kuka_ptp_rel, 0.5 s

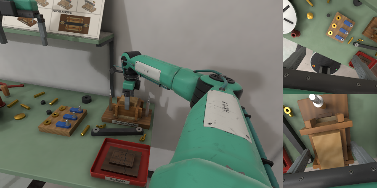R joints 83 39 -85 70 -96 88 -42, 722 -322 105, -1 -1 -100, 95 -31 0, 96. L joints 115 13 -100 64 114 -97 51, 684 46 374, 0 0 -100, 0 -100 0, 110. Torso joints 593. Camera 119 -240 503, 84 -19 -50, -17 -98 10

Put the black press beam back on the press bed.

R: PTP_REL {A1 2.82, A2 3.47, A3 1.36, A4 10.22, A5 1.62, A6 4.14, A7 2.78}
R: GRIP(56.2)
